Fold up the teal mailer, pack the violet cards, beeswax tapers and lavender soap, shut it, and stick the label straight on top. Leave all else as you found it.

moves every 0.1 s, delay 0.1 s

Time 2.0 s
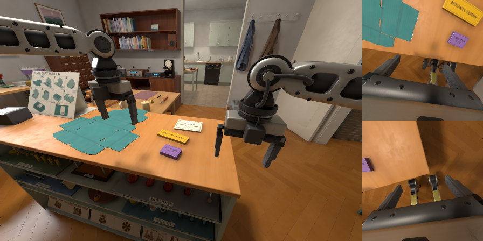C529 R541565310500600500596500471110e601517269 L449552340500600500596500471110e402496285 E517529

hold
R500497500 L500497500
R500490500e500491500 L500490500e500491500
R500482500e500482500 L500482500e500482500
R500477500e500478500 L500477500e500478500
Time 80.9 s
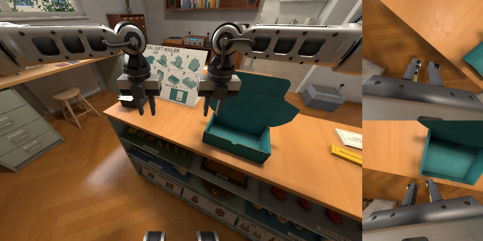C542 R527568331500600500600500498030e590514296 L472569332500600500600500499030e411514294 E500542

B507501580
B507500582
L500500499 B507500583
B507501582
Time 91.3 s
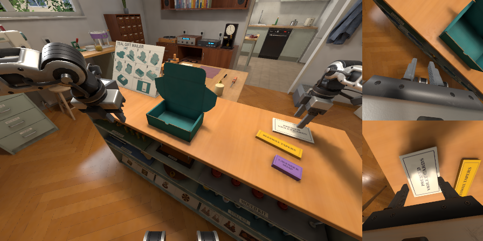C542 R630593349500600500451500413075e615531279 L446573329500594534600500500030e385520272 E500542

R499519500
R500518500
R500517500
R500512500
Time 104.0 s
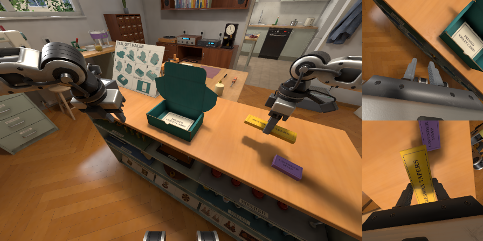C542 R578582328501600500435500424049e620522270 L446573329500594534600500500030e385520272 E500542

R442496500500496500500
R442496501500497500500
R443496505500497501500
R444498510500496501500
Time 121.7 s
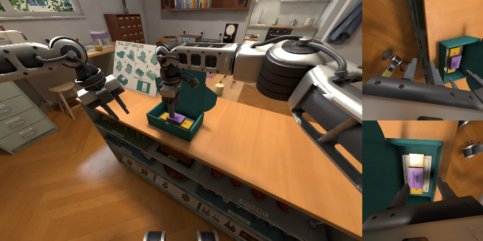C542 R495579350506600505485506401068e549522305 L448573336525596509571475566030e387522276 E500542

R506491472503455491500 L503499514483467480500
R506491472503455491500 L504498515484467480500
R505491472504455491500 L504498516484467480500e497506497
R504491472504455491500 L503498517484467480500
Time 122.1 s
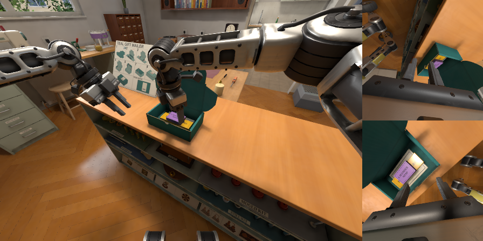C542 R498575337512598518553509416068e558513303 L450572342551586505520482596030e387526276 E500542

R504491472504456491500 L502497516485469481500
R504491472503456491500 L501498510491481488500
R503491474503459491500 L500499503497494496500
R502495484502475495500
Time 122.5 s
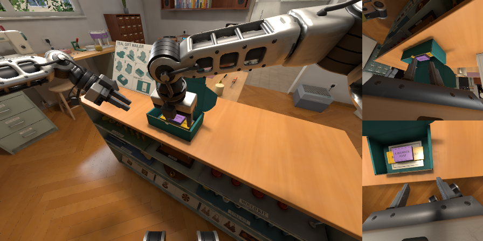C542 R499571325508595532595503469068e565508301 L450571348566574512482500598030e386529275 E500542

R501499495500492498500 L500501499500500501500
L500501500
hold
B500500501
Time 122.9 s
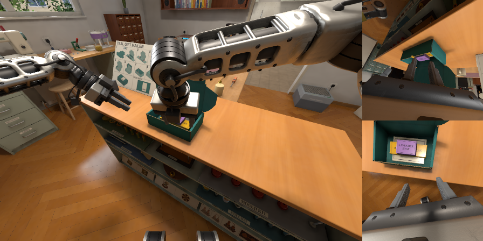C542 R500570322506594534599500483068e568506300 L450572348566574512482500598030e386529275 E500542

B499500506
B498500515
B496500526
R499500500 L499500499 B494500536
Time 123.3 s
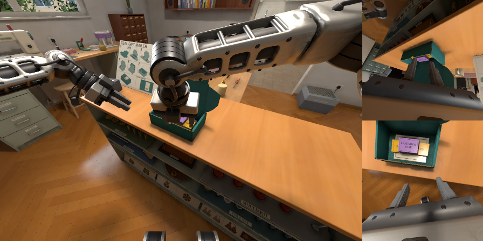C542 R500570322506594534599500483068e568506300 L450572348566575512482500598030e386529276 E500542

B492500545
R499500499500499500500 B491499554
L499500500 B490499561
R499500500 B490499567
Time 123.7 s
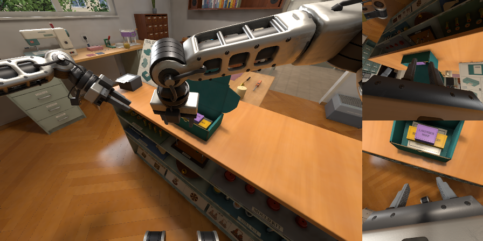C542 R500570322506594533599500483068e569506299 L450572348566575512482500598030e387529278 E500542

B489500572
B488499576
B487499577
B488499577
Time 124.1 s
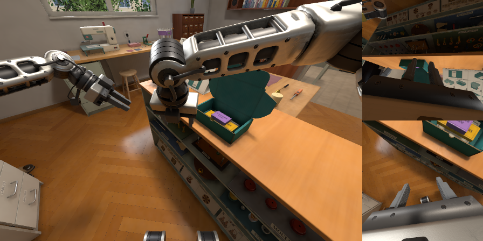C542 R499570322506594533599500484068e570506299 L450572348566574512482500598030e388529279 E500542

B488499576
B488499573
B489500569
B490500563
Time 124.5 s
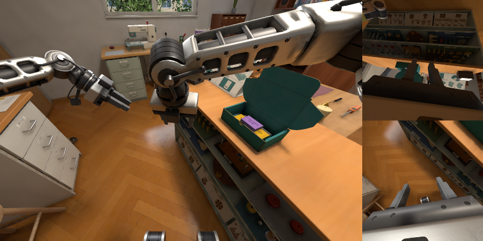C542 R499570322506594533599500483068e569506299 L450572348566574512482500598030e387529278 E500542

B491499557
B493499549
B494500539
R501500501 B495500529
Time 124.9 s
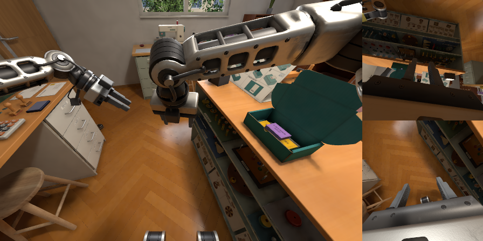C542 R499570322506594534599500483068e568506300 L450572348566574512482500598030e386529277 E500542

L501500500 B497500519
B499500509
R501500500 L502500501 B505500503
L501500501 B516500502
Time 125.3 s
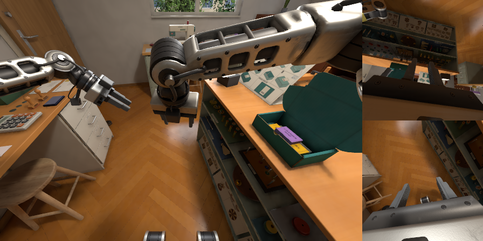C542 R500570322506594534599500484068e567506300 L450572348566574512482500598030e386529275 E500542

B529500505
B540500508
B549501510
B556501512
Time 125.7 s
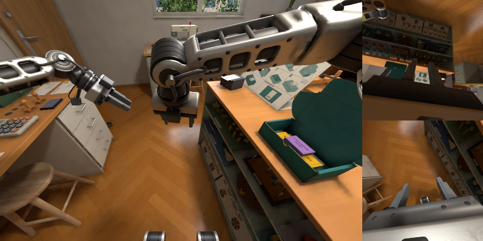C542 R500570322506594534599500484068e568506297 L450571348566575512482500598030e386529273 E500542

B561501513
B562500512
B560500511
B555501511
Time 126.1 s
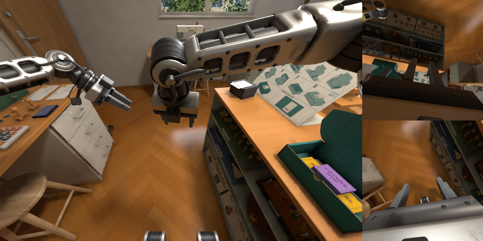C542 R500570322506594533599500483068e568506296 L450572348566575512482500598030e386529272 E500542

B548501510
B538500508
B527500506
B515500503
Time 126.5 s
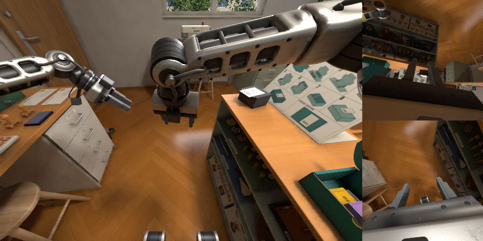C542 R500570322506594533599500483068e568506298 L450572348566575512482500598030e386529273 E500542

B505500499
B499500494
B499500486
B500500478
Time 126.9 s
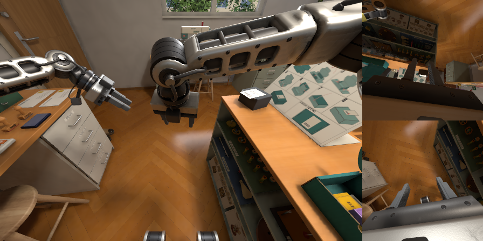C542 R500570322506594533599500484068e567506301 L450571348566574512482500598030e386529275 E500542

R501501501 B501500471
R501500500500501500500 L501500500 B501500464
B501500457
B501500450
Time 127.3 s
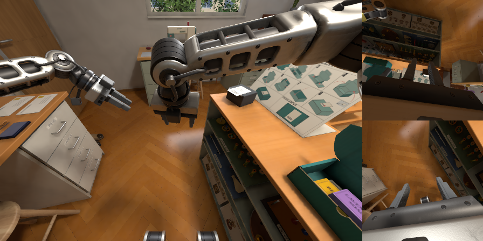C542 R500570322506594533599500483068e566506301 L451572348566574512482500598030e385529273 E500542

B501500444
L501500500 B501500439
R501500500 B501500435
B501500430
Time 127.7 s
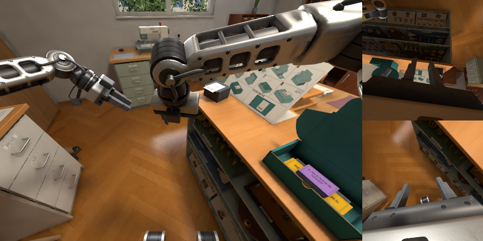C542 R500570322506594533598500483068e565506302 L451572348566574512482500598030e385529272 E500542

B501500426
B501500424
B501500422
L500500500 B501500420
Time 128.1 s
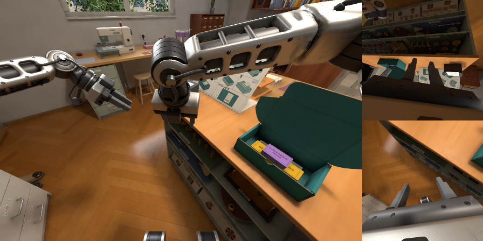C542 R500570322506594533598500483068e565506302 L451572348566575512482500598030e384529272 E500542

B501500418
B501500418
B501500420
R500500500 L500500500 B501500421
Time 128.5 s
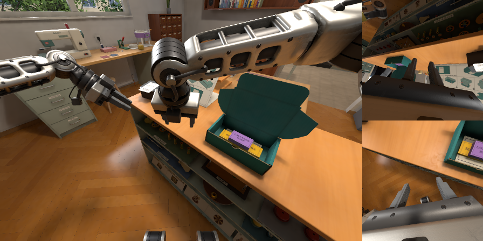C542 R500570322506594533598500483068e565506302 L451572348566575512482500598030e384529271 E500542

B501500423
B501500426
B501500430
B501500434
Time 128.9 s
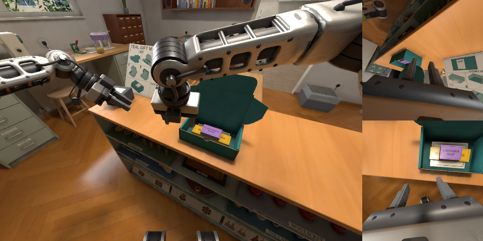C542 R500570322506594533598500483068e566506302 L451572348566575512482500598030e385529272 E500542

B501500438
B501500444
B500500450
R499500500 L499500500 B500500456
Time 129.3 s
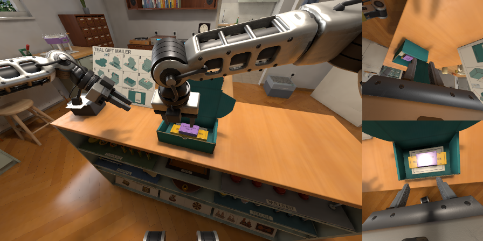C542 R500570322506594533599500483068e566506301 L451572348566575512482500598030e385529273 E500542

B500500462
L499500500 B501500470
B501500477
B500500485
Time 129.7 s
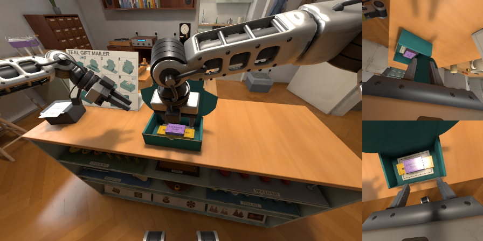C542 R500570322506594533598500483068e567506301 L451572348566575512482500598030e386529274 E500542

R499500500 L499500499 B500500492
hold
hold
hold
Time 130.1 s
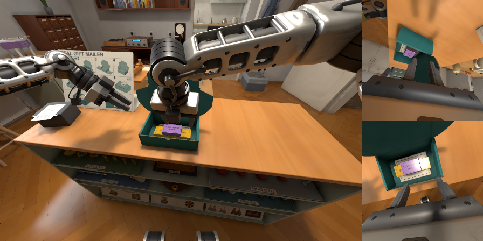C542 R500570322506594533598500483068e567506300 L450572348566575512482500598030e386529275 E500542

hold
R489520497500498500540 L491502518500498499470
R480538496500496500540 L485504537500496497500
R485537499500497500534 L492506545501497497500
R495525501 L503505546501499497500
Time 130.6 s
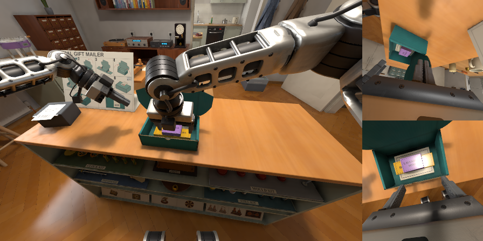C542 R495579321505594533599499486107e563511302 L447572356567573514479501598000e389530279 E500542

R500520502 L508503543501500498500
R500518502500499500500 L506503526
R499515501 L502501509
R500509499
